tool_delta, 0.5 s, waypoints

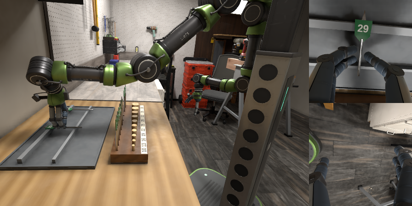R 319 486 1301, -23 93 30, -30 -36 88, 126, tips 0 -75 146, 12 74 147, -12 74 147. L -355 340 643, 5 100 0, -8 0 100, 13, tips 0 16 146, 12 -15 147, -12 -15 147. Base. Camera 1177, 2 34 94, 100 -6 0

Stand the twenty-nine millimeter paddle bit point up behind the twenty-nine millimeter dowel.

R500500500500500500500i500500500m500500500 L501500510500500500501t500501500i500501500m500500500 B500500500
